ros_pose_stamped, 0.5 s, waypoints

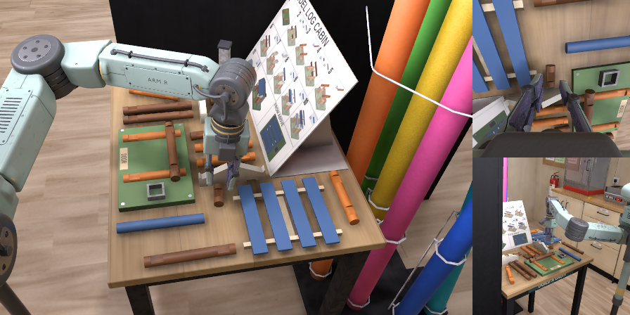R 607 245 70, -8 0 -100, -100 2 8, 30. Base. Camera 569 -360 773, 8 68 -73, 100 -8 3
pose: {position: {x: 0.6071, y: 0.2452, z: 0.0697}, orientation: {x: 0.700, y: -0.713, z: -0.030, w: 0.029}}
gripper: {position: 0.0300}
base: {forward: 0.0000, left: 0.0000, turn_left: 0.000}

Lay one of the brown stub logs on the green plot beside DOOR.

pose: {position: {x: 0.6042, y: 0.2443, z: 0.0247}, orientation: {x: 0.695, y: -0.718, z: -0.029, w: 0.028}}
base: {forward: 0.0000, left: 0.0001, turn_left: 0.000}
